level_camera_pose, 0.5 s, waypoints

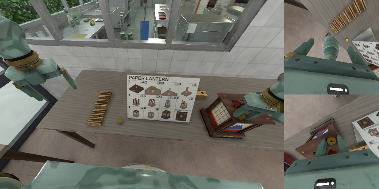R 448 387 200, 0 100 2, -95 -1 30, 35. L -338 282 251, 0 100 0, 87 0 50, 110. Base. Camera 1418, 0 77 64, 100 0 0
R612597300500600502405499530035 L415570313500600500587500550110 B500500500

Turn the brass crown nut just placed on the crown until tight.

R612597300500600502406499533017 L415571313500600500587500549110
